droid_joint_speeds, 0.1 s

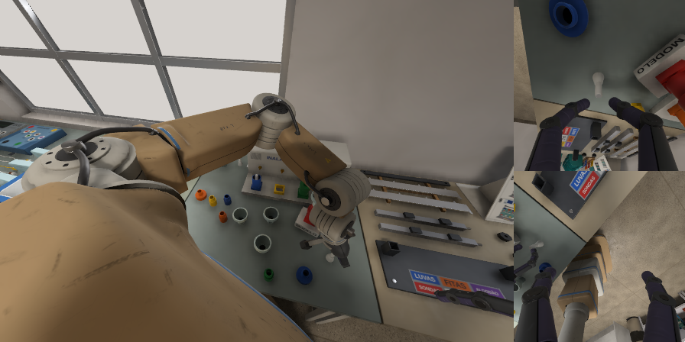R joints 137 18 -136 116 -44 33 -73, 336 -198 236, -10 3 -99, -27 -96 0, 126, tips 0 -74 146, 0 74 147. L joints 86 7 -107 105 -64 -29 62, 377 40 77, 32 -20 -93, 52 85 0, 28, tips 0 22 146, 0 -22 147. Torso joints 559. Base. Head 48 45. Camera 73 59 610, 47 52 -71, 74 -67 0

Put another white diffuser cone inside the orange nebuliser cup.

[0.00, 0.00, 0.00, 0.00, 0.00, 0.00, 0.00, 0.00, 0.000, 0.000, 0.000, 0.000, 0.000, 0.000, -0.11, -0.05, -0.06, -0.19, 0.06, 0.04, -0.14, 0.83, 0.000, -0.050, -0.001, 0.000, 0.049, 0.000, 0.000, 0.000, 0.000, 0.00, 0.00, 0.00]
